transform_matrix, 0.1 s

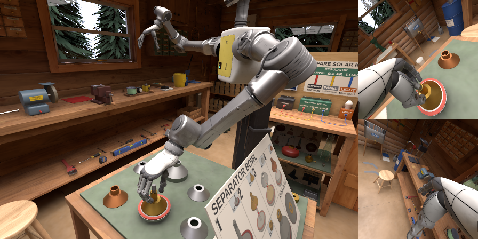R 565 -299 569, 1 0 -100, 100 0 1, 104, tips 9 -10 133, 25 112 135, 7 113 135, -11 113 131. L 535 578 96, 2 1 -100, -85 -52 -2, 36, tips 14 -24 134, 25 -77 135, 7 -77 136, -11 -77 131. Base. Camera 521 1078 525, -12 -94 -33, -99 12 2
right matrix: 0.001 1.000 0.006 0.565 1.000 -0.001 -0.003 -0.299 -0.003 0.006 -1.000 0.569; gripper: 0.104; thumb: 0.009 -0.010 0.133; index: 0.025 0.112 0.135; middle: 0.007 0.113 0.135; ring: -0.011 0.113 0.131
left matrix: 0.519 -0.854 0.018 0.535 -0.855 -0.519 0.006 0.578 0.004 -0.018 -1.000 0.096; gripper: 0.036; thumb: 0.014 -0.024 0.134; index: 0.025 -0.077 0.135; middle: 0.007 -0.077 0.136; ring: -0.011 -0.077 0.131
base: 0.000 0.000 0.000

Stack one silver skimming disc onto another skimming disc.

right matrix: 0.001 1.000 0.005 0.565 1.000 -0.001 -0.002 -0.299 -0.002 0.005 -1.000 0.569
left matrix: 0.523 -0.852 0.017 0.535 -0.852 -0.523 0.005 0.579 0.004 -0.017 -1.000 0.126; gripper: 0.035; thumb: 0.014 -0.025 0.134; middle: 0.007 -0.076 0.136; ring: -0.011 -0.076 0.131
